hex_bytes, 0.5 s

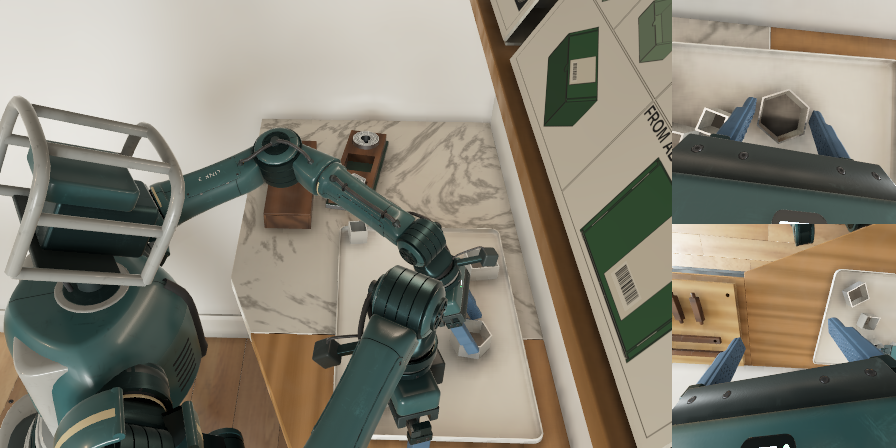R 75 739 501, 0 100 0, -27 0 96, 110. L 239 944 825, 49 87 -11, -21 -1 -98, 71. Base. Camera 986, 0 65 76, 100 0 0

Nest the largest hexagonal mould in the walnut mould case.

8008008008008008000007F88067FE80080080087B800800800
